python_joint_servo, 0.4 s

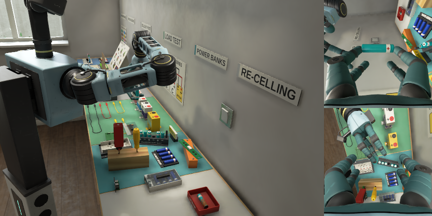R joints 103 41 -85 105 -81 81 -74, 486 -76 363, 20 27 -94, 76 -65 -3, 87, tips 19 -52 131, 19 52 131, -19 52 131, -19 -52 131. L joints 72 31 -93 75 -3 52 68, 501 -57 276, -13 -99 -5, 8 4 -100, 61, tips 19 38 131, 19 -39 131, -19 -28 130, -19 29 130. Torso joints 818. Base. Camera -382 -948 762, 70 58 -42, 65 -76 3
right.servo_j([1.802, 0.716, -1.479, 1.825, -1.405, 1.422, -1.288])
right.gripper.move(0.087)
right.move_thumb(0.019, -0.052, 0.131)
right.move_index(0.019, 0.052, 0.131)
right.move_middle(-0.019, 0.052, 0.131)
right.move_ring(-0.019, -0.052, 0.131)
left.servo_j([1.256, 0.542, -1.622, 1.316, -0.057, 0.910, 1.182])
left.gripper.move(0.061)
left.move_thumb(0.019, 0.038, 0.131)
left.move_index(0.019, -0.039, 0.131)
left.move_middle(-0.019, -0.028, 0.130)
left.move_ring(-0.019, 0.029, 0.130)
torso.move(0.818)
base.move(0.000, 0.000, 0.000)

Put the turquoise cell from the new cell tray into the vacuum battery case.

right.servo_j([1.722, 0.692, -1.511, 1.845, -1.500, 1.313, -1.356])
left.servo_j([1.230, 0.515, -1.611, 1.271, -0.015, 0.939, 1.218])
left.gripper.move(0.045)
left.move_thumb(0.019, 0.021, 0.128)
left.move_index(0.019, -0.014, 0.126)
left.move_middle(-0.019, -0.014, 0.127)
left.move_ring(-0.019, 0.014, 0.127)
